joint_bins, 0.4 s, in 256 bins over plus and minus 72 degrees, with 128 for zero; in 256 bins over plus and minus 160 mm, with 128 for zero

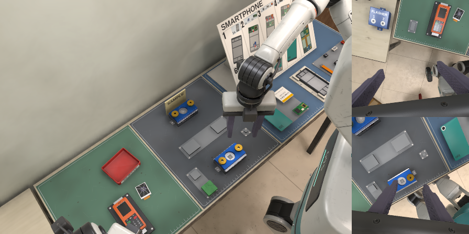R joints 128 30 -112 118 -61 75 140, 354 -97 940, 0 0 -100, -88 -47 0, 60. L joints -23 125 34 95 122 -93 23, 421 390 1035, 0 0 -100, 0 -100 0, 128. Torso joints 278. Base. Camera 246 396 1743, 32 -47 -83, -87 -48 -6

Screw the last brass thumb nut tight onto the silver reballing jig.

done
